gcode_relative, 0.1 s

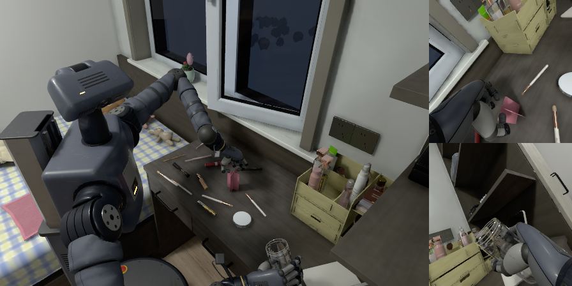R 561 -214 134, 76 64 -14, 61 -61 51, 35, tips 15 22 125, 20 81 127, 4 63 125, -13 73 121, -28 82 109. L 473 222 93, 0 0 -100, -99 -13 0, 17, tips 17 -24 106, 17 -69 108, 6 -43 74, -10 -40 66, -22 -39 60. Base. Camera 302 -675 880, 8 81 -57, 99 -10 0

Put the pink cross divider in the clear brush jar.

T1 G91 G1 X0.0 Y0.0 Z0.0 A0.0 B0.0 C0.0 S20.4
T1 M100 (middle) 0.5 -1.0 0.0
T1 M100 (ring) 0.0 1.8 -0.2
T2 G91 G1 X0.2 Y-0.1 Z-3.9 A0.0 B0.0 C0.0 S16.5
